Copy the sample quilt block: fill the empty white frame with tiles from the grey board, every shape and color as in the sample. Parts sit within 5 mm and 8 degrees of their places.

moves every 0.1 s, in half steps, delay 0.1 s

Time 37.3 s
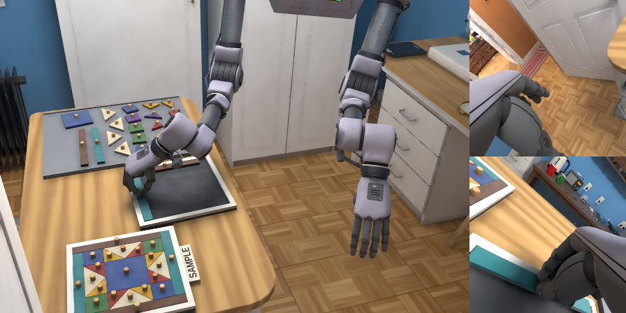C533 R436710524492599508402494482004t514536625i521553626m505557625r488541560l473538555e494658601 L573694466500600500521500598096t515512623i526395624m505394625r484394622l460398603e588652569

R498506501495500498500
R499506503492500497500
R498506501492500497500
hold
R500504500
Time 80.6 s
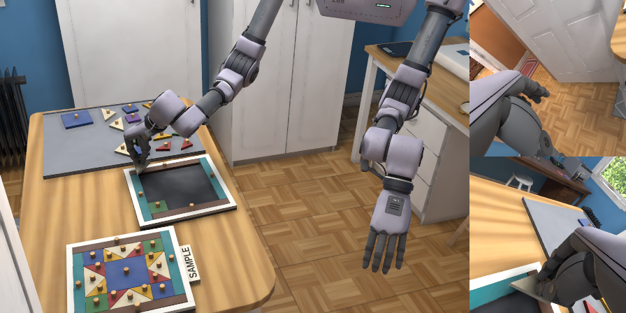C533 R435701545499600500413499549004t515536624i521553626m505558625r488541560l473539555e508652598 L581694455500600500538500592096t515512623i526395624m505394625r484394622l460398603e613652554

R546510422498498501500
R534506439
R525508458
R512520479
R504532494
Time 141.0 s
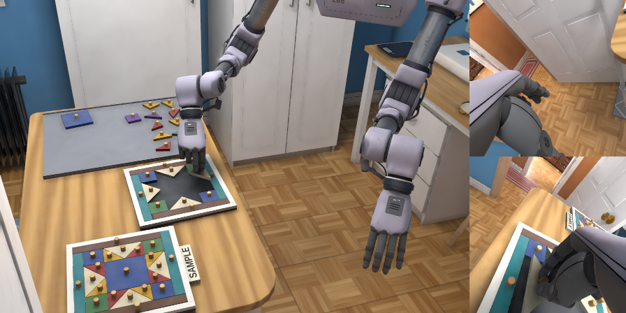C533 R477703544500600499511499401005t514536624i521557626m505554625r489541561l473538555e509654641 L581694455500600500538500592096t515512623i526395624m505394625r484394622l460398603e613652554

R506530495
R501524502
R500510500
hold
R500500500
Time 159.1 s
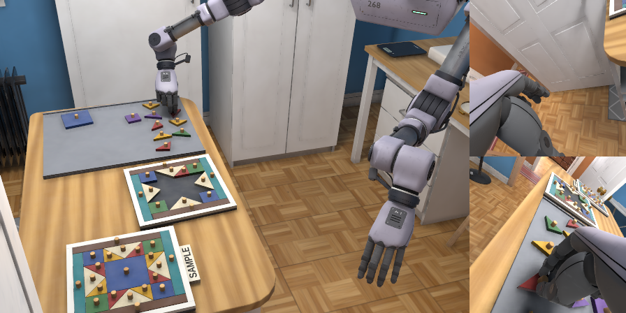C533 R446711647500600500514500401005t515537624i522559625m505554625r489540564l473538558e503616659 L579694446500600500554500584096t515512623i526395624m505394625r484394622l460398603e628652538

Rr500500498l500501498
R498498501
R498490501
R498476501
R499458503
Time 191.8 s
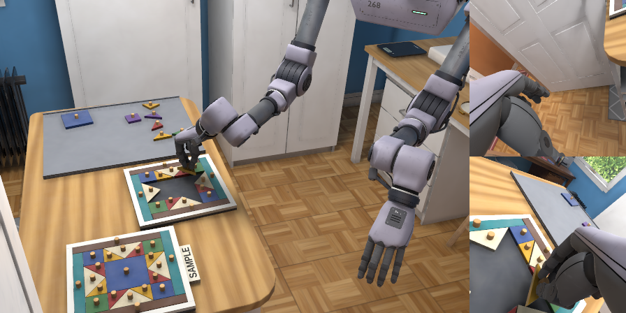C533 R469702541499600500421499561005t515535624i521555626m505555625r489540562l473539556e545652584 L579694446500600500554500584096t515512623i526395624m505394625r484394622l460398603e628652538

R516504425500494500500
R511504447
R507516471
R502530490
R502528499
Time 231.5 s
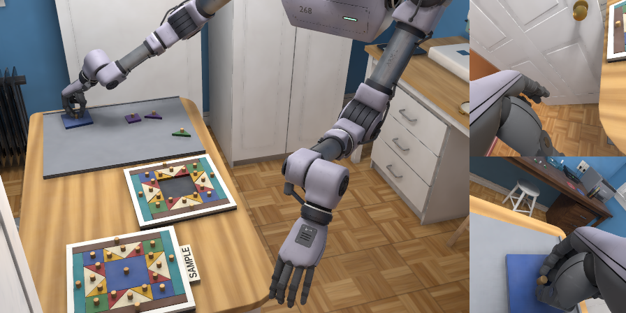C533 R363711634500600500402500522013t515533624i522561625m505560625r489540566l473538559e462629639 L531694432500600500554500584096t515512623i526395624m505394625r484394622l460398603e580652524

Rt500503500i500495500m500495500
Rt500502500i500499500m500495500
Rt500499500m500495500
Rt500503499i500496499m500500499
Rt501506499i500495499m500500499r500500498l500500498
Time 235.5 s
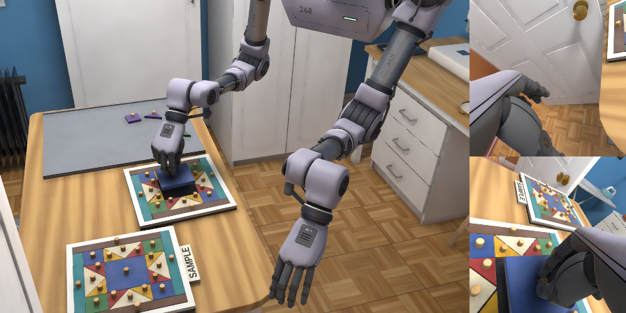C533 R459703539500600499466499406005t515535624i521557626m505554625r488541559l472539553e515658627 L531694432500600500554500584096t515512623i526395624m505394625r484394622l460398603e580652524

R506530493
R501524502
hold
R500500500
R500500500
hold
R497502499501504502500
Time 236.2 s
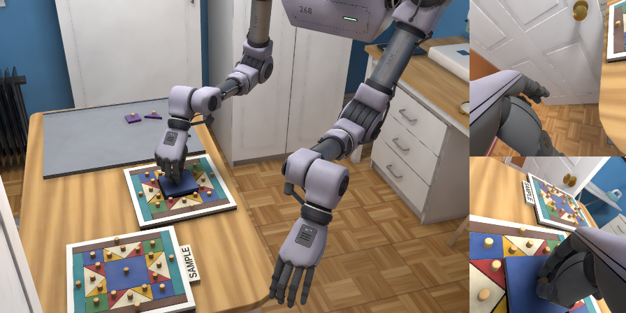C533 R461707537501600499468499405005t515535624i521557626m505554625r488541559l472539553e518659623 L531694432500600500554500584096t515512623i526395624m505394625r484394622l460398603e580652524

R497504499501508502500
R499504498501508502500
R500506500
R498508501
R498510501
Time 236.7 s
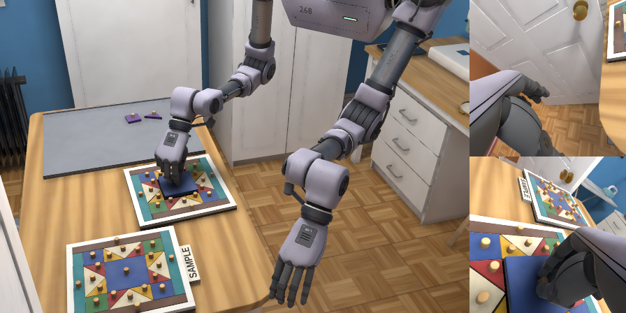C533 R461709537499600500463499407005t515535624i521557626m505554625r488541559l472539553e520660622 L531694432500600500554500584096t515512623i526395624m505394625r484394622l460398603e580652524

R500510500
R502510499
R500508500
R499506498
hold
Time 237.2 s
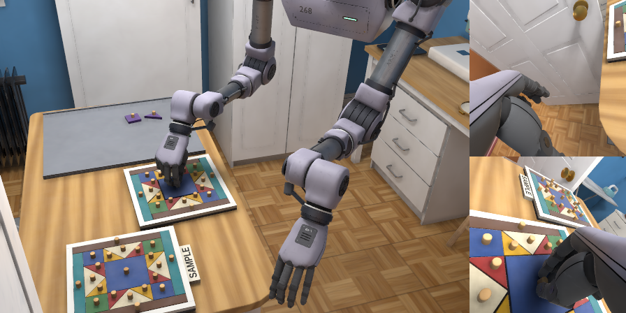C533 R460711537499600500463499407005t515535624i521557626m505554625r488541559l472539553e520660622 L531694432500600500554500584096t515512623i526395624m505394625r484394622l460398603e580652524

R500500500
Rt502507498
hold
Rt501505499i500497499
Rt500501500i500499500
Rt500499500i500501500m500501500
hold
Rt500499500m500501500
Rt500499500i500501500m500502500
Rt500497500i500503500m500504500
Rt500494500i501507500m500509500r500500502l500499502
R500498500t500494500i501507500m500509501r500499504l500499504
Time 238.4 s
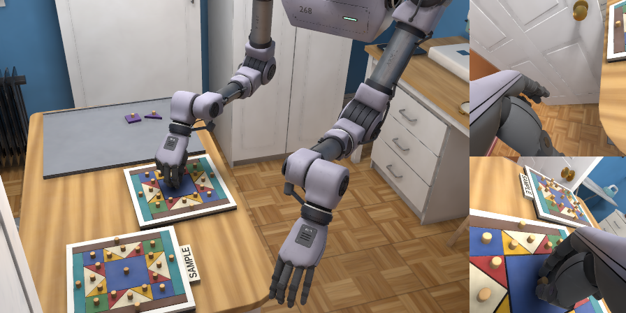C533 R460711537499600500463499407010t515533625i522559626m505557625r488541559l472539553e520660622 L531694432500600500554500584096t515512623i526395624m505394625r484394622l460398603e580652524

R500492500t500497500r500499505l500499504
R500484500l500499503
R500476500m500501500r500500502l500499502
R500468500
R500460500r500500501l500500501
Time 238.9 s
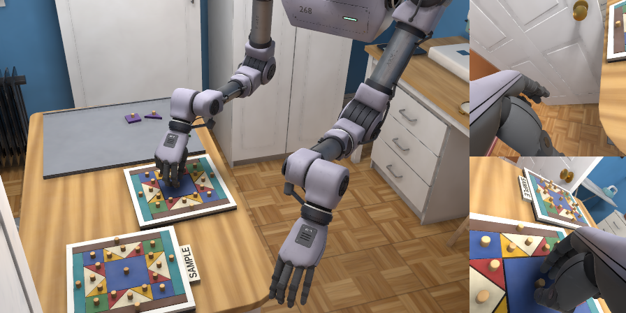C533 R460707537499600499463499407023t515528625i522566626m505566626r489540565l473538559e520660622 L531694432500600500554500584096t515512623i526395624m505394625r484394622l460398603e580652524

R500454500
R500438500
R499422498
R499414498
R499414498501500497500
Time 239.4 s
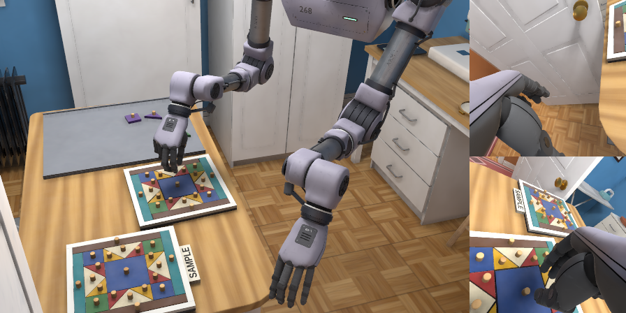C533 R460692537499600499463499407023t515528625i522566626m505566625r489540566l473538559e517660622 L531694432500600500554500584096t515512623i526395624m505394625r484394622l460398603e580652524

R500428500
R498448501
R500472500
hold
hold
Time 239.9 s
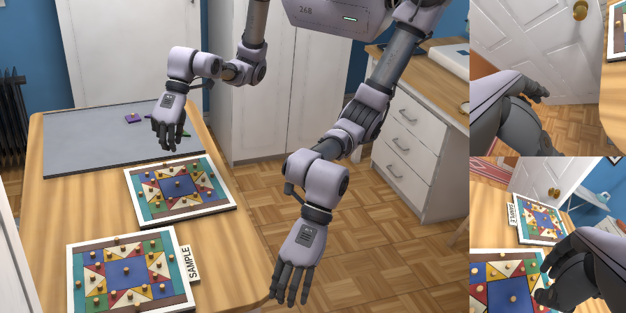C533 R460678537500600500463500407023t515528625i522566626m505566625r489540566l473538559e513660620 L531694432500600500554500584096t515512623i526395624m505394625r484394622l460398603e580652524

hold
hold
hold
hold
hold
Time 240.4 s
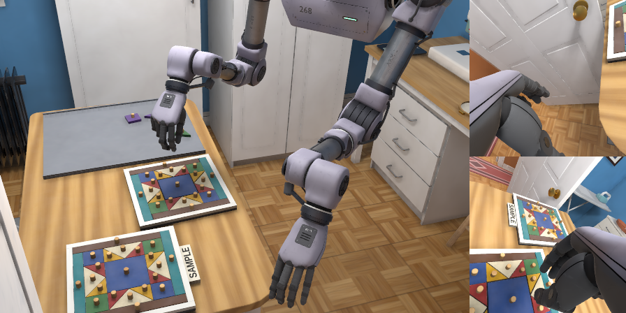C533 R460678537500600500463500407023t515528625i522566626m505566625r489540566l473538559e512660620 L531694432500600500554500584096t515512623i526395624m505394625r484394622l460398603e580652524

hold
hold
hold
hold
hold
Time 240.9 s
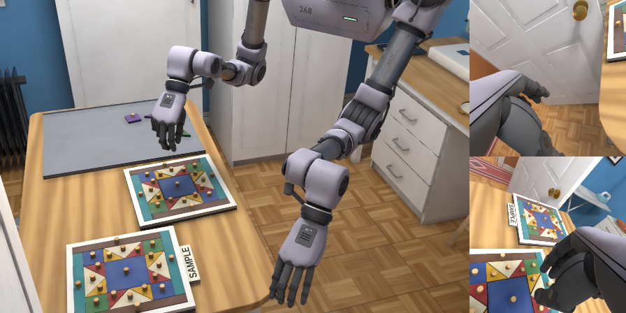C533 R460678537500600500463500407023t515528625i522566626m505566625r489540566l473538559e512660620 L531694432500600500554500584096t515512623i526395624m505394625r484394622l460398603e580652524

done
